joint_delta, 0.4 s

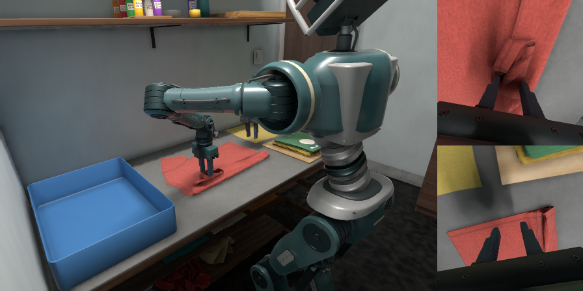R joints 71 26 -82 74 -104 89 -49, 527 -142 84, -6 -2 -100, -99 -12 7, 37. L joints 90 44 -120 104 -97 61 -21, 425 210 46, 0 -1 -100, -99 -12 0, 37. Torso joints 416. Base. Camera -380 723 570, 74 -54 -40, -60 -80 -4

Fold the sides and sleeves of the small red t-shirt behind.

L479494496484487484494498 B500500500
